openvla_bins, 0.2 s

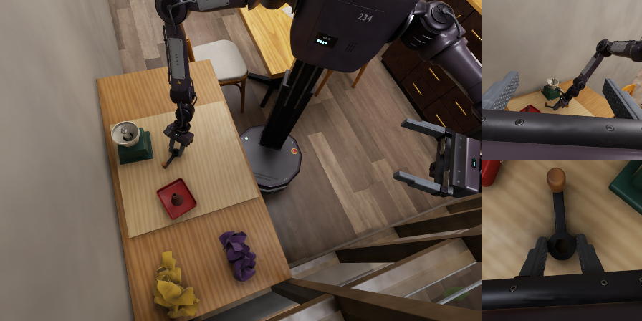R -292 -40 1082, -34 73 59, -86 -49 11, 37. L 325 -22 475, -93 -34 11, 36 -87 34, 110. Base. Camera 1852, 11 -39 -91

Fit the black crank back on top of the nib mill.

130 119 108 129 127 125 0 128 128 128 128 128 128 255 128 128 128
